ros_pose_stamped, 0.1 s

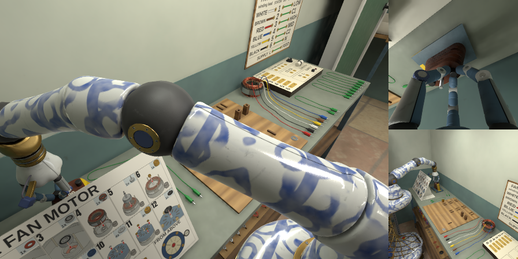R 689 184 125, 8 -1 -100, 94 33 8, 14, tips 0 -15 146, 13 7 147, -13 8 147. Base. Camera 204 243 632, 44 -62 -65, -81 -58 0
pose: {position: {x: 0.6885, y: 0.1844, z: 0.1254}, orientation: {x: 0.578, y: 0.815, z: 0.022, w: 0.036}}
gripper: {position: 0.0141}
thumb: {thumb_x: 0.0000, thumb_y: -0.0148, thumb_z: 0.1464}
index: {index_x: 0.0129, index_y: 0.0072, index_z: 0.1468}
middle: {middle_x: -0.0135, middle_y: 0.0076, middle_z: 0.1471}
base: {forward: 0.0000, left: 0.0000, turn_left: 0.000}

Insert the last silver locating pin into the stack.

pose: {position: {x: 0.6885, y: 0.1844, z: 0.1255}, orientation: {x: 0.578, y: 0.815, z: 0.022, w: 0.037}}
gripper: {position: 0.0177}
thumb: {thumb_x: 0.0000, thumb_y: -0.0173, thumb_z: 0.1459}
index: {index_x: 0.0142, index_y: 0.0077, index_z: 0.1467}
middle: {middle_x: -0.0154, middle_y: 0.0086, middle_z: 0.1466}
base: {forward: 0.0000, left: 0.0001, turn_left: 0.000}
